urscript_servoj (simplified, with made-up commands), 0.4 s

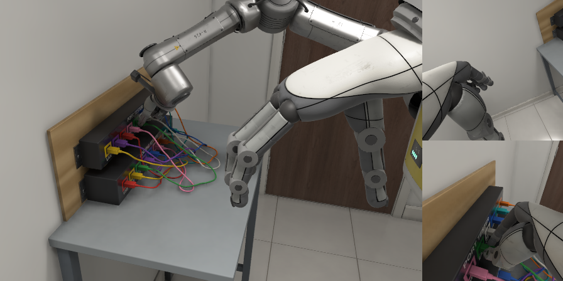R joints 108 36 -121 66 -100 79 -19, 794 -250 145, 56 -11 -82, -15 -99 3, 0, tips 17 41 133, 17 62 135, 7 49 67, -11 47 60. L joints 100 109 -66 109 -77 82 -154, 463 403 396, 0 0 -100, -100 0 0, 104, tips 9 10 133, 25 -112 135, 6 -113 135, -11 -113 131. Torso joints 674. Base. Camera 535 696 585, 6 -89 -46, -100 -8 4
right: servoj([1.8909, 0.6330, -2.1079, 1.1482, -1.7436, 1.3818, -0.3377])
right: rq_move(255)
right: set_thumb([0.017, 0.041, 0.133])
right: set_index([0.017, 0.062, 0.135])
right: set_middle([0.007, 0.049, 0.067])
right: set_ring([-0.011, 0.047, 0.060])
left: servoj([1.7528, 1.9080, -1.1503, 1.9022, -1.3481, 1.4345, -2.6833])
left: rq_move(0)
left: set_thumb([0.009, 0.010, 0.133])
left: set_index([0.025, -0.112, 0.135])
left: set_middle([0.006, -0.113, 0.135])
left: set_ring([-0.011, -0.113, 0.131])
set_torso([0.674])
set_base([0.000, 0.000, 0.0000])

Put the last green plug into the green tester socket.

right: servoj([1.8945, 0.6358, -2.1068, 1.1529, -1.7418, 1.3846, -0.3413])
right: rq_move(254)
right: set_thumb([0.017, 0.040, 0.134])
right: set_index([0.017, 0.063, 0.135])
right: set_middle([0.007, 0.048, 0.067])
right: set_ring([-0.011, 0.046, 0.060])
set_base([-0.001, 0.000, -0.0002])
